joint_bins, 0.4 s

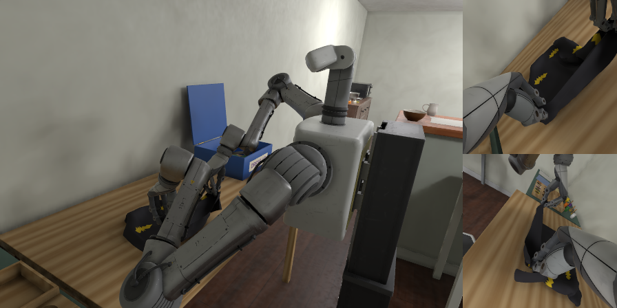R joints 98 64 -119 137 47 -23 43, 467 -92 913, -2 -5 -100, 30 95 -5, 0, tips 17 42 135, 26 53 135, 5 53 135, -11 52 132. L joints 29 40 -32 143 41 -110 50, 478 176 914, -17 5 -98, -94 30 17, 0, tips 17 -39 135, 26 -52 135, 5 -54 136, -11 -51 132. Torso joints 692. Base. Camera -94 855 1426, 44 -84 -31, -87 -48 7

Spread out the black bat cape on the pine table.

167 129 109 121 174 144 108 0 128 128 128 128 128 128 128 128 128 128 128 128 164 145 120 117 161 139 142 0 128 128 128 128 128 128 128 128 128 128 128 128 129 128 128 128
